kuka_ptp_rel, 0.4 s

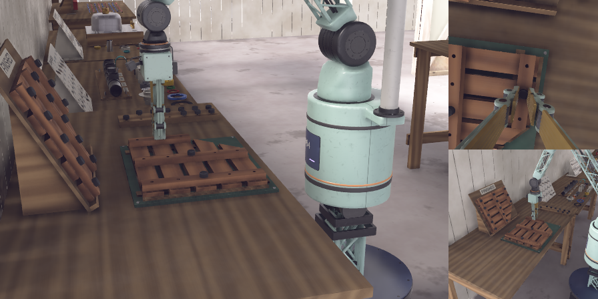R joints -5 32 124 0 24 5, 646 50 67, 0 0 -100, -1 -100 0, 20. Torso joints 65. Base. Camera 857 1799 613, -22 -92 -33, -97 23 -1

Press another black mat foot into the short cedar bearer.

PTP_REL {A1 -0.05, A2 0.15, A3 0.10, A4 -0.20, A5 -0.31, A6 0.25}
GRIP(34.5)
